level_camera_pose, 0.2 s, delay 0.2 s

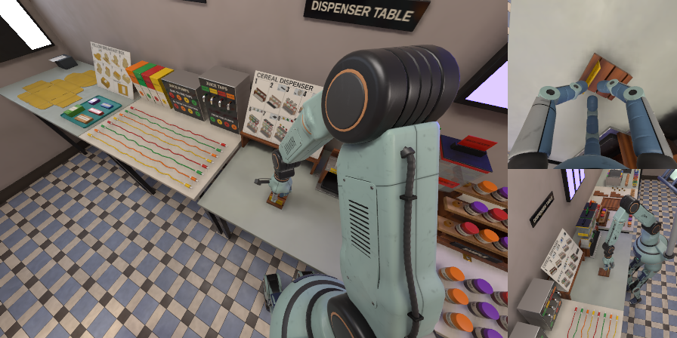R 104 676 346, 0 100 -1, 46 1 89, 18, tips 0 -17 147, 15 8 146, -15 9 146. Base. Camera 721, 0 81 59, 100 0 0
R526669336500600499546501589018t500500500i500500500m500500500 B500500500

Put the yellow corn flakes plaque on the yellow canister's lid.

R526676336500600499546501589018
